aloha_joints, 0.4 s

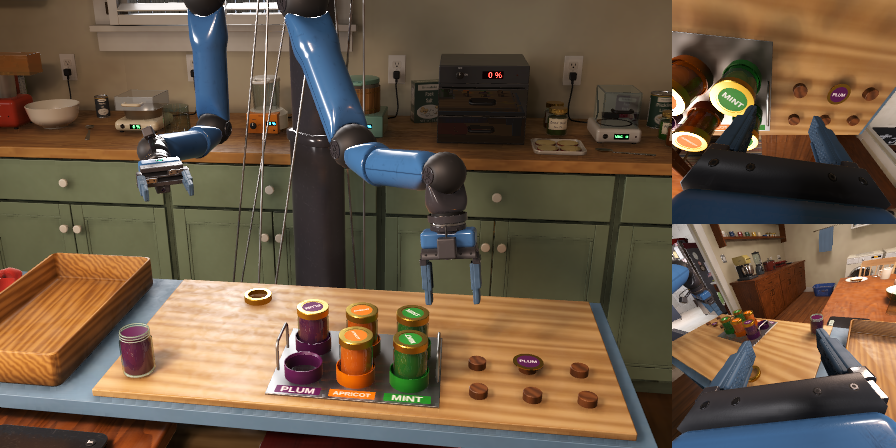R joints -31 -5 105 65 -44 115, 428 157 246, 33 93 -17, 94 -33 0, 86. L joints 78 31 69 3 -88 -43, 210 791 147, 9 21 -97, -58 81 12, 74. Torso joints 788. Base. Camera 1114 1539 731, -60 -71 -36, -76 65 -2
[1.366, 0.547, 1.210, 0.045, -1.528, -0.756, 0.79, -0.542, -0.095, 1.835, 1.132, -0.769, 2.006, 0.92, 0.788, 0.000, 0.000, 0.000]

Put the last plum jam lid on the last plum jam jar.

[1.498, 0.632, 1.001, 0.141, -1.211, -0.547, 0.79, -0.542, -0.095, 1.835, 1.132, -0.768, 2.006, 0.92, 0.788, 0.000, 0.000, 0.000]
